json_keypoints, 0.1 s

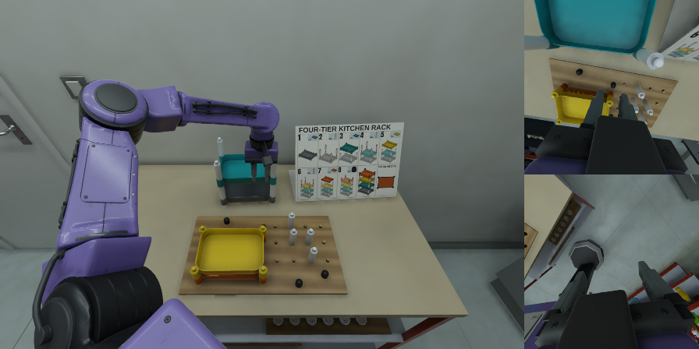R 372 -454 474, 0 0 -100, 0 -100 0, 94. L 537 381 213, -4 0 -100, 60 -80 -3, 30. Base. Head 38 44. Camera 115 50 733, 57 44 -69, 61 -79 0
{"right": {"points": [372.4, -453.8, 594.5, 372.3, -396.7, 474.5, 372.4, -510.7, 474.5]}, "left": {"points": [542.2, 381.0, 333.4, 552.1, 361.5, 212.8, 522.4, 401.3, 214.1]}, "base": [0.0, 0.0, 0.000], "head": [0.656, 0.761]}

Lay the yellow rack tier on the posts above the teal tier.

{"right": {"points": [372.5, -453.7, 594.5, 372.5, -396.6, 474.6, 372.6, -510.6, 474.5]}, "left": {"points": [529.0, 380.0, 323.5, 541.9, 363.8, 202.7, 504.6, 396.5, 204.5]}, "base": [-0.1, 0.0, 0.000], "head": [0.654, 0.761]}
